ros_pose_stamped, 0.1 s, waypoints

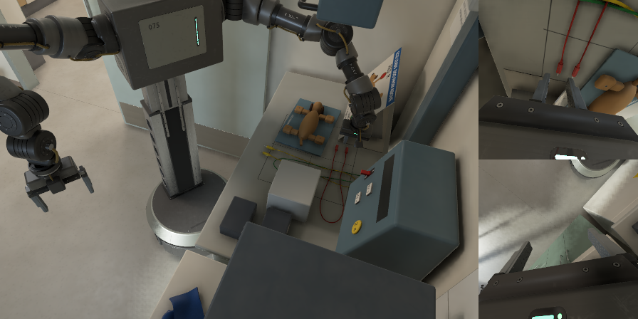R 419 -474 1129, 0 0 -100, 0 100 0, 110. L 527 541 907, -17 21 -96, -79 -62 0, 32. Base. Camera 1100 -346 1873, -56 35 -75, 52 86 1
right_pose: {position: {x: 0.4194, y: -0.4740, z: 1.1288}, orientation: {x: 0.000, y: -1.000, z: 0.000, w: 0.000}}
right_gripper: {position: 0.1100}
left_pose: {position: {x: 0.5274, y: 0.5408, z: 0.9068}, orientation: {x: -0.890, y: 0.434, z: 0.125, w: 0.058}}
left_gripper: {position: 0.0322}
base: {forward: 0.0000, left: 0.0000, turn_left: 0.000}

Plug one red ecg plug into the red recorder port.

right_pose: {position: {x: 0.4197, y: -0.4740, z: 1.1289}, orientation: {x: 0.000, y: -1.000, z: 0.000, w: 0.000}}
left_pose: {position: {x: 0.5188, y: 0.5460, z: 0.8668}, orientation: {x: -0.890, y: 0.434, z: 0.125, w: 0.062}}
base: {forward: 0.0005, left: 0.0000, turn_left: -0.001}
